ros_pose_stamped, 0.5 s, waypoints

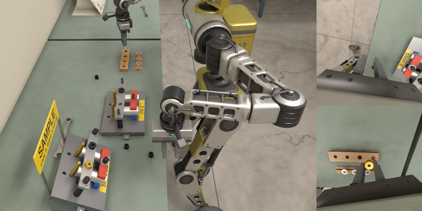R 353 -409 84, 0 0 -100, 16 -99 0, 24. L 239 450 173, 0 0 -100, 100 -10 0, 26. Base. Camera 355 1099 924, -9 -76 -65, -99 12 0
right_pose: {position: {x: 0.3527, y: -0.4091, z: 0.0838}, orientation: {x: 0.997, y: 0.081, z: 0.002, w: 0.002}}
right_gripper: {position: 0.0238}
left_pose: {position: {x: 0.2393, y: 0.4500, z: 0.1728}, orientation: {x: 0.741, y: 0.671, z: 0.002, w: 0.001}}
left_gripper: {position: 0.0257}
base: {forward: 0.0000, left: 0.0000, turn_left: 0.000}

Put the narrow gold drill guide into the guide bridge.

right_pose: {position: {x: 0.4140, y: -0.2386, z: 0.1198}, orientation: {x: 0.997, y: 0.082, z: 0.000, w: 0.002}}
right_gripper: {position: 0.0004}
left_pose: {position: {x: 0.2396, y: 0.4501, z: 0.1726}, orientation: {x: 0.741, y: 0.671, z: 0.001, w: 0.001}}
base: {forward: -0.0001, left: 0.0000, turn_left: 0.000}
